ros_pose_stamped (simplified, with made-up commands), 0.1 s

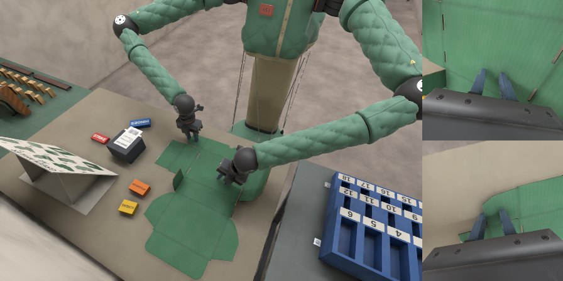R 659 -193 20, 0 7 -100, 0 100 7, 31. L 803 30 21, -1 -40 -92, 0 92 -40, 29. Base. Camera 1186 187 781, -56 -30 -77, -43 90 -3
right_pose: {position: {x: 0.6592, y: -0.1935, z: 0.0205}, orientation: {x: -0.002, y: -0.999, z: -0.035, w: 0.000}}
right_gripper: {position: 0.0313}
left_pose: {position: {x: 0.8027, y: 0.0301, z: 0.0214}, orientation: {x: -0.002, y: -0.979, z: 0.202, w: 0.002}}
left_gripper: {position: 0.0295}
base: {forward: 0.0000, left: 0.0000, turn_left: 0.000}

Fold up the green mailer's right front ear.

right_pose: {position: {x: 0.6595, y: -0.1879, z: 0.0343}, orientation: {x: -0.002, y: -0.999, z: -0.040, w: 0.000}}
right_gripper: {position: 0.0305}
left_pose: {position: {x: 0.8020, y: 0.0284, z: 0.0121}, orientation: {x: -0.002, y: -0.978, z: 0.208, w: 0.002}}
left_gripper: {position: 0.0300}
